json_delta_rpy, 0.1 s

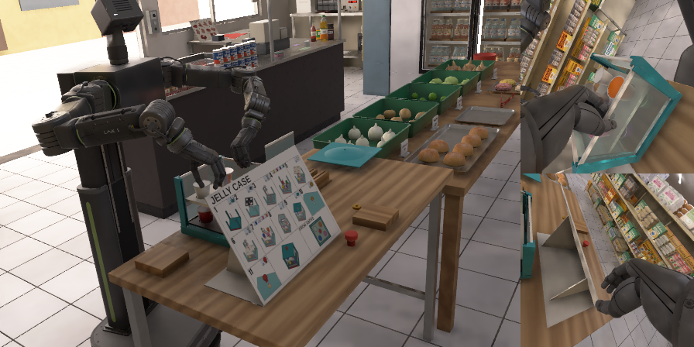R 574 -419 293, 0 0 -100, 90 43 0, 20, tips 12 23 104, 18 56 105, 4 56 106, -10 56 102, -24 57 92. L 485 -14 181, 21 -11 -97, 47 88 0, 0, tips 13 -34 105, 18 -47 105, 3 -45 105, -10 -42 102, -24 -43 92. Base. Camera 1144 -1417 763, -37 85 -37, 93 37 -8

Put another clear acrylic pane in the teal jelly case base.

{"left": {"grip": 0.01, "thumb": {"thumb_x": 1.0, "thumb_y": 1.2, "thumb_z": 0.0}, "index": {"index_x": 0.0, "index_y": -2.1, "index_z": 0.0}, "middle": {"middle_x": 0.0, "middle_y": -2.0, "middle_z": -0.1}, "ring": {"ring_x": 0.0, "ring_y": -2.0, "ring_z": 0.0}, "little": {"little_x": -0.1, "little_y": -1.0, "little_z": 0.0}}}
